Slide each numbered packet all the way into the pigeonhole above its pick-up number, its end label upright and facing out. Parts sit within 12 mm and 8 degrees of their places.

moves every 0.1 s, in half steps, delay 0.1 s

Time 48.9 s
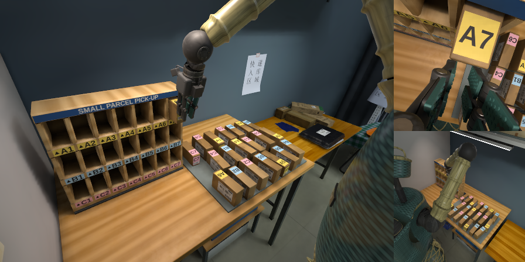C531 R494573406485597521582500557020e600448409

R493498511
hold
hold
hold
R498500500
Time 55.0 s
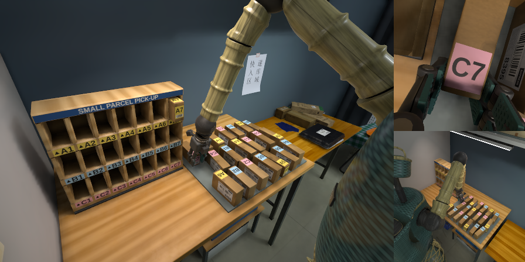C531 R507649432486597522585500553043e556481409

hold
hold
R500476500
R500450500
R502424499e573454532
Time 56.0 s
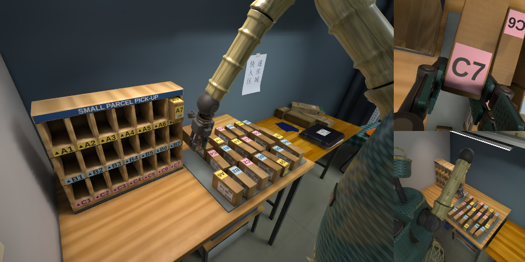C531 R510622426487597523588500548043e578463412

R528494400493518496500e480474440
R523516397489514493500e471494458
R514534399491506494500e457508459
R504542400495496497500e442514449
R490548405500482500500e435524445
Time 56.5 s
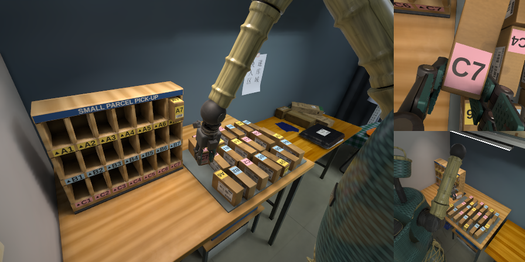C531 R515626400493598518592499540043e568460397

R482550413505474503500e432530449
R479544435507474506500e437528444
R481532458507480506500e454522454
R489516477503488503500e478514478
Re495504495
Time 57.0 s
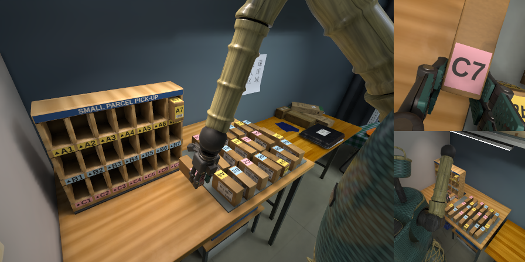C531 R510636384486597521582499557043e554467385

hold
hold
R488500516
R476498533502500500500
R468498546e506510534
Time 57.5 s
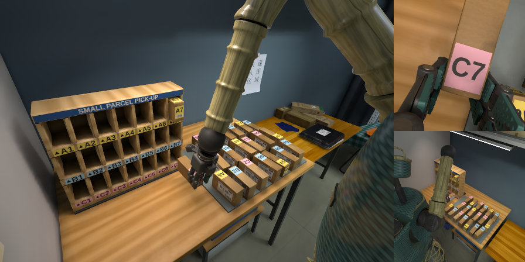C531 R507636389486597521582499557043e555467387

R467498552e509514547
R464500553e511518550
R463498553e512520550
R463498553e512522550
R463500553e511522550
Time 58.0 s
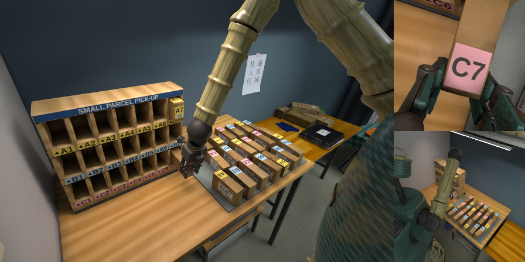C531 R498636402486597521582499557043e558473402

R463502553e510524546
R463502551e507526541
R469502544501500502500e506524534
R475504537e504520528
R485502521e499512512
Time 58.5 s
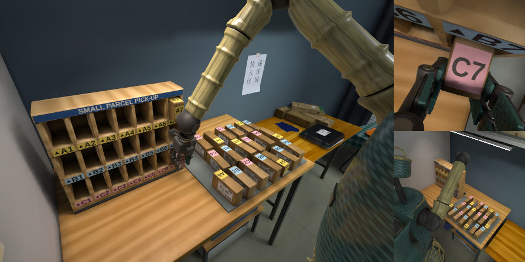C531 R489637415486597521582500557043e561480414

Re500502502
hold
hold
R500500500500500500506
hold
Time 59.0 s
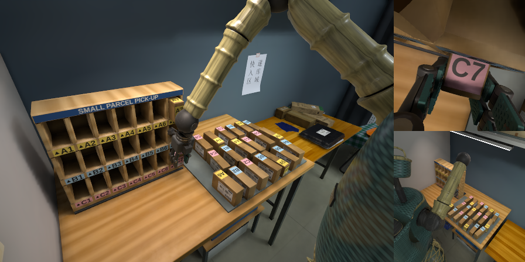C531 R488637415485597521582500557045e561480414

R500500498
hold
R503500497
R513500481
R528500461
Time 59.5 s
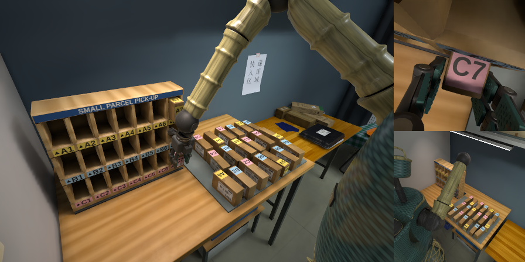C531 R489637414485597521582500557049e560479413

R538498443
R544496439500496500500e489468444
R539494458499484498500
R530490489495472495500
R525486514492458492500
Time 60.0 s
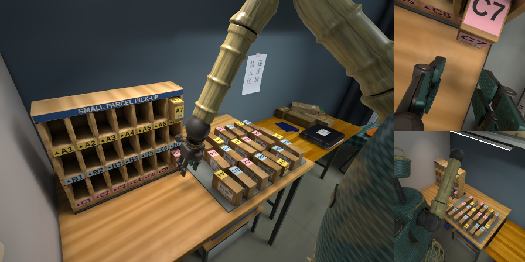C531 R500635403485597518573499569049e560473405

R525480531490446491500e589520624
R524478537490442489500e601534636
R522478538492442490511e599544625
R519480540495442488500e590546604
R519480542497440489500e580546587
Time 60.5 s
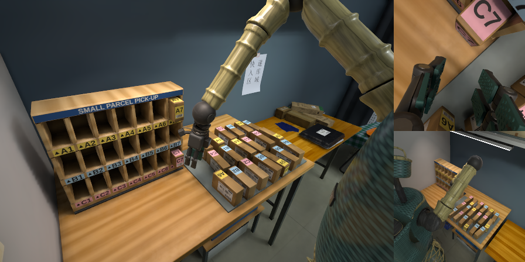C531 R505630412488599505532499595059e585481436

R516480543498440489500e569542570
R516480545498440489500e559538555
R516482545500440490500e551536545
R514480545502442490500
R516482545502442490500
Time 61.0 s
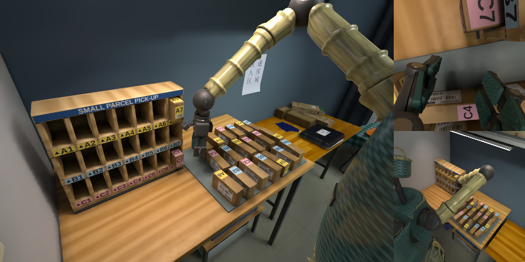C531 R510625425497600500477499597060e601491451

R513482546502440492500
R511486548503440495500e533522524
R509488547503440497500e534522523
R507488547502440499500e534522521
R507492547500440500500e534522521
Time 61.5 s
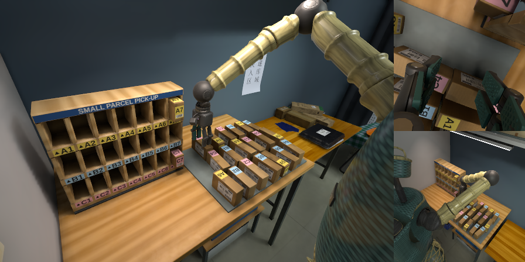C531 R513620439501600502425499566060e610497457

R503496548498442501500e535530525
R499500547495442503500e535538527
R495504548491440504500e533546526
R491508547486442505500e528554527
R488512549483442504500e518560527
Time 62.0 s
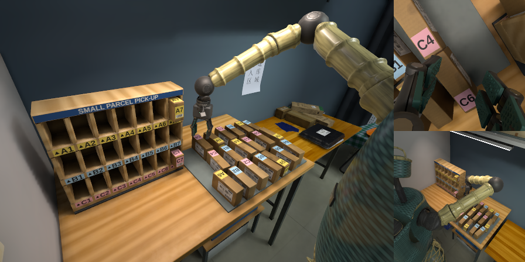C531 R513621451499600495402500522060e619508464

R484512548481444502500e505560522
R482512549484444500500
R481510551484442498500
R483506552486442499500
R484506550488444497500
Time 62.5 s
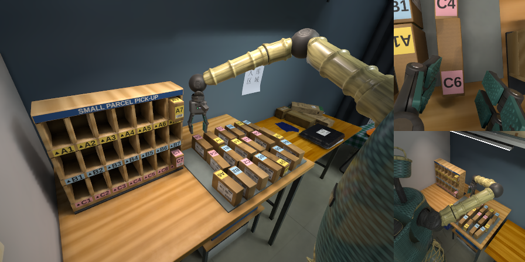C531 R508624465507598480405500469060e616521468

R488504540493456496500e467532500
R491504529497470497500e473524500
R497502514498484500500e486508499
Re496500499
R500498500
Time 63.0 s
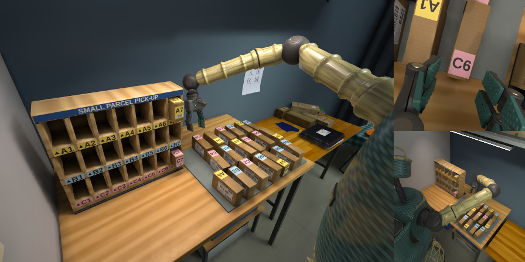C531 R507625472514597478415500447060e610526468

hold
R500502500
R498514500
R498526501
R498540501
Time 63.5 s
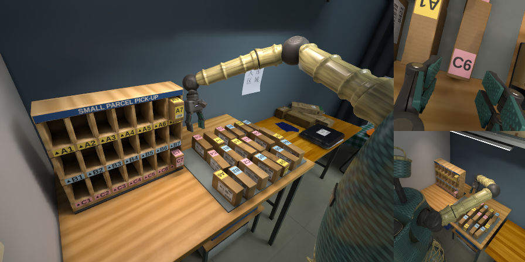C531 R506629472513597478415500447060e609528468

R498550500
R500554498
R500552498e489532503
R498544500
R500538498
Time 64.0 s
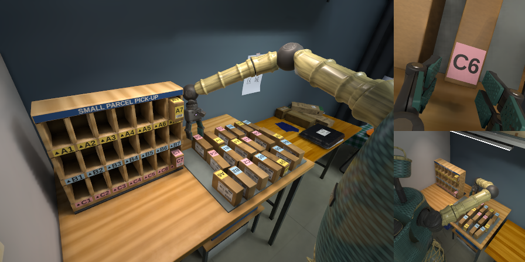C531 R506642472514597478415500447060e606535468

R500520498
R500506498
hold
R500498498500500500481
hold
hold
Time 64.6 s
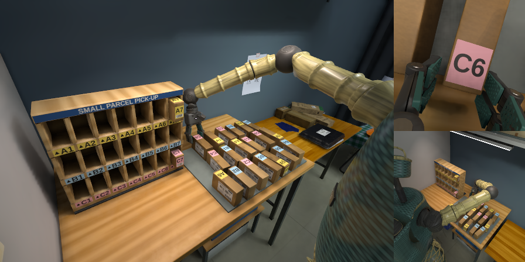C531 R506644472513597478415500447060e605536468

hold
hold
hold
hold
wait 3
R500478500
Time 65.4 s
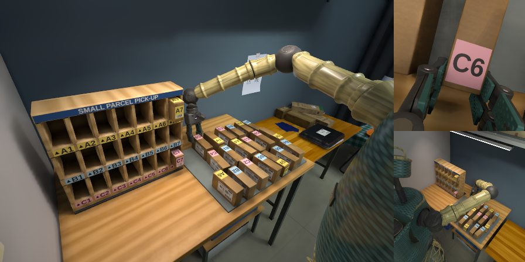C531 R506644472513597478415500447042e605536468

R500452500
R499424498
R499412496500502500500e519462498
R501418494502506500500e523464499
R505436487502514500500e525466500
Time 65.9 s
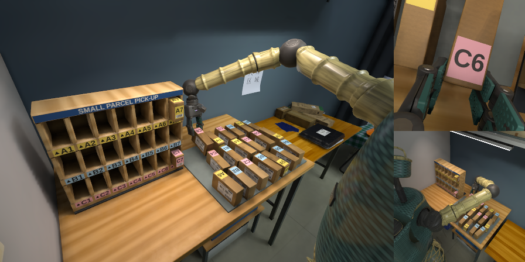C531 R506628472513597479415500448043e610527468

R511456470506528501500e535464500
R518476453511542505500
R522486442516552504500
R523490438516554504500
R524496436516554502500e525454490
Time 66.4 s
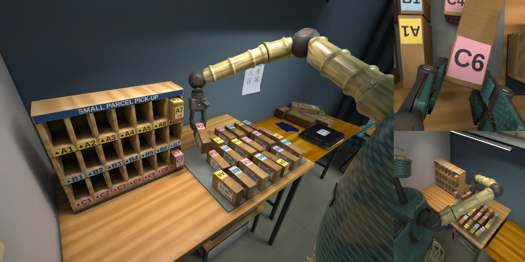C531 R511619460502599487401500485043e620515467

R524498436516556500500e512454486
R523500438515556497500
R522502435514556495500
R520506433514556495500e468450472
R518506432512556495500e458456469
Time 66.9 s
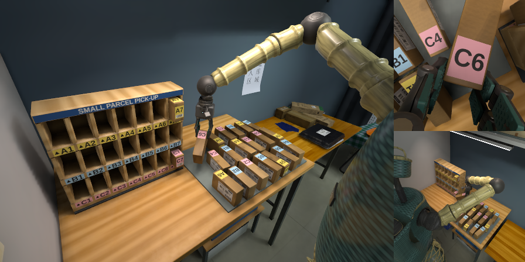C531 R517620442500600502407499537043e618501461

R515510430510556494500e452462470
R511514429508556494500e444468468
R505516427503558495500e444476470
R499518426500558498500e448484475
R495520429497556503500
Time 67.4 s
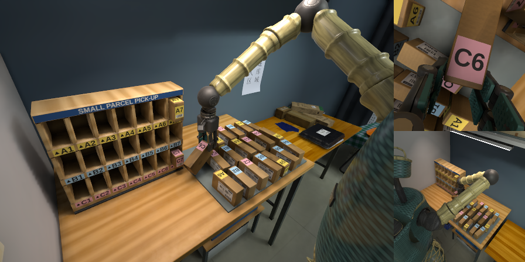C531 R519625423507600506439499579043e604492453

R490522432494556507500
R485518433493558511500
R481514434495558513500e464488477
R480510438497556514500e463484473
R482510440496554516500e458476461
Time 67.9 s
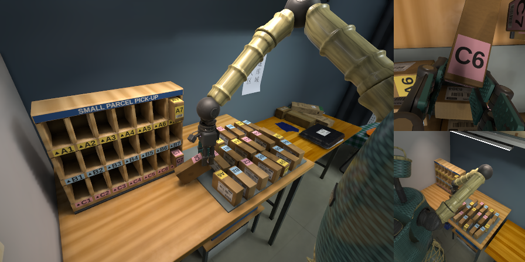C531 R516629407500600501483499598043e592489446

R479510441498556516500e449466448
R477506441501556515500e441462436
R475504442503554515500e436460425
R475502442505554514500e431464418
R470500443505556512500e430470415
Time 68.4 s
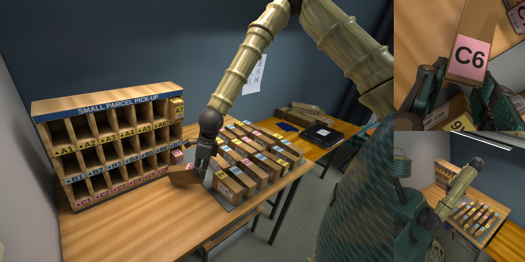C531 R510632391487599505533500594043e575479427

R466498444505556512500e434478416
R464498444508554510500e437488421
R464498446508554510500e440496426
R467496457504544507500
R475496469503530505500
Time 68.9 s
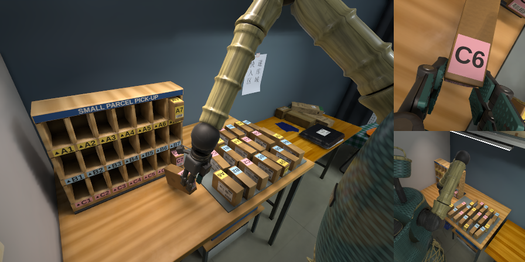C531 R500632376484597519575500566043e559476407

R488498483501516502500
hold
hold
hold
R500500500507500506500
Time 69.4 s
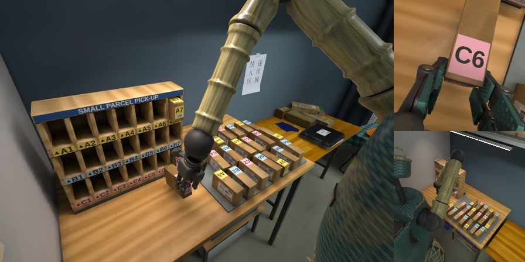C531 R498632373485597521581500558043e557476404

R500500498514500510500
R501500494521500513500
R501500494523500516500
R503502495521500515500
R503500497516500512500
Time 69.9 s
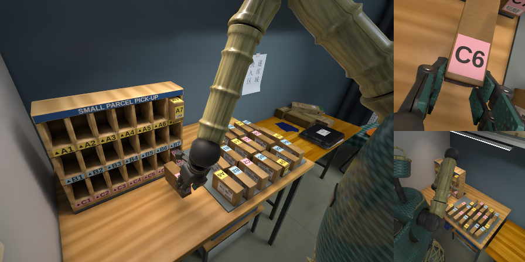C531 R498632372474589537582500558043e550473389

R500500498509500506500
hold
hold
hold
R488498516502500500500
